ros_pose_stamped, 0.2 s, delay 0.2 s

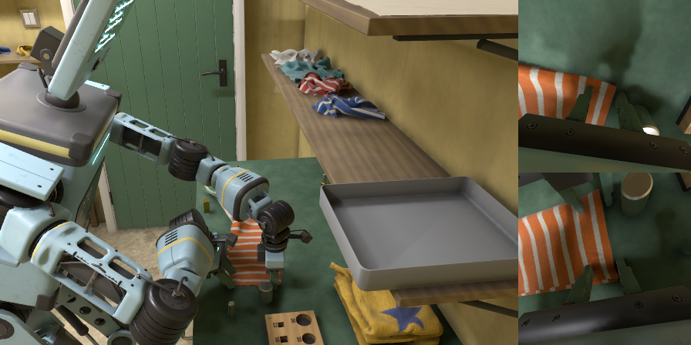R 443 -64 820, 48 4 -87, -9 -99 -10, 38. L 557 -78 814, 0 5 -100, -11 -99 -5, 39. Base. Camera 427 -932 1600, 9 88 -47, 99 -11 0
right_pose: {position: {x: 0.4427, y: -0.0645, z: 0.8195}, orientation: {x: -0.966, y: 0.059, z: -0.247, w: 0.038}}
right_gripper: {position: 0.0385}
left_pose: {position: {x: 0.5574, y: -0.0778, z: 0.8136}, orientation: {x: -0.998, y: 0.053, z: 0.002, w: 0.027}}
left_gripper: {position: 0.0386}
base: {forward: 0.0000, left: 0.0000, turn_left: 0.000}

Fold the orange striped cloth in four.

right_pose: {position: {x: 0.4442, y: -0.0644, z: 0.8173}, orientation: {x: -0.966, y: 0.059, z: -0.247, w: 0.038}}
left_pose: {position: {x: 0.5564, y: -0.0768, z: 0.8097}, orientation: {x: -0.998, y: 0.053, z: 0.002, w: 0.027}}
left_gripper: {position: 0.0387}
